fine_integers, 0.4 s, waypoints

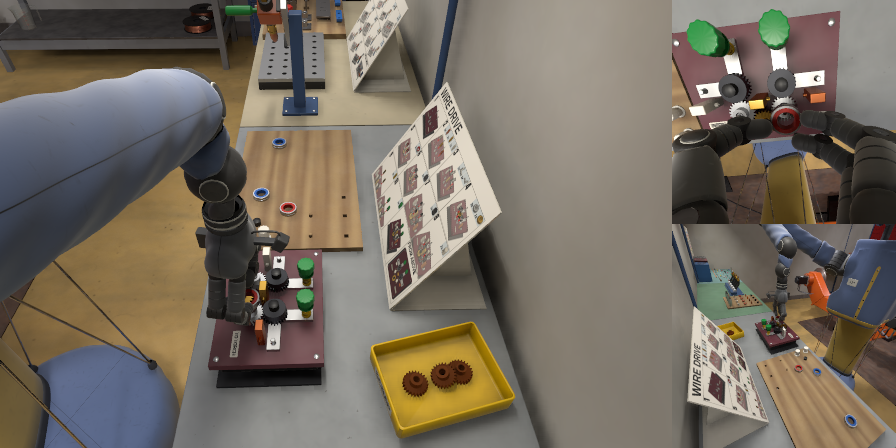R 574 -255 109, -1 0 -100, -42 -91 0, 27, tips 0 -25 159, 15 28 161, -15 20 159. Base. Camera 590 -725 730, 21 68 -71, 96 -29 1
57361,-25477,10943,30697,-6680,-82,2701,0,-2540,15900,1517,2775,16081,-1517,2046,15859,0,0,0

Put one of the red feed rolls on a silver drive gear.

57411,-25447,9906,30718,-6563,-80,1289,0,-1862,15582,1517,1876,15686,-1517,1939,15734,8,4,13
